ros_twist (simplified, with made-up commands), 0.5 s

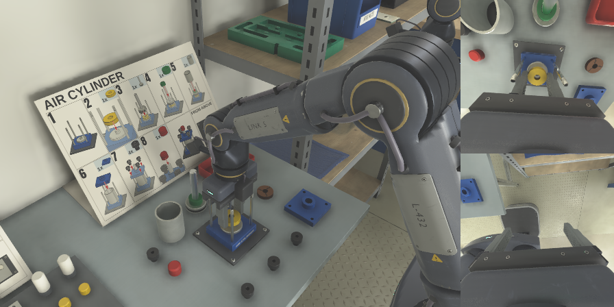R 329 -235 207, 0 0 -100, 0 -100 0, 110. L 501 194 61, 0 0 -100, 0 -100 0, 39. Base. Camera 141 588 650, 53 -58 -62, -74 -67 -1

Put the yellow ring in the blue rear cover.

right_twist: {linear: {x: 0.000, y: 0.000, z: 0.000}, angular: {x: 0.00, y: 0.00, z: 0.00}}
right_gripper: {position: 0.110}
left_twist: {linear: {x: 0.000, y: 0.000, z: -0.025}, angular: {x: 0.00, y: 0.00, z: 0.00}}
left_gripper: {position: 0.029}
cmd_vel: {linear: {x: 0.000, y: 0.000}, angular: {z: 0.000}}
